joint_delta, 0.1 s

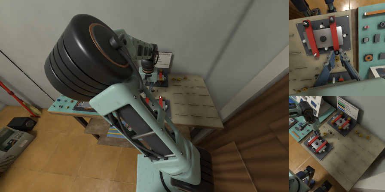R joints -72 39 -75 111 42 64 -22, 448 115 68, 0 0 -100, -2 100 0, 18. Torso joints 290. Base. Head 0 49. Camera -2 135 559, 66 0 -75, 0 -100 0

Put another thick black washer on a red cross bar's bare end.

R504503507504505493497490 B500500500
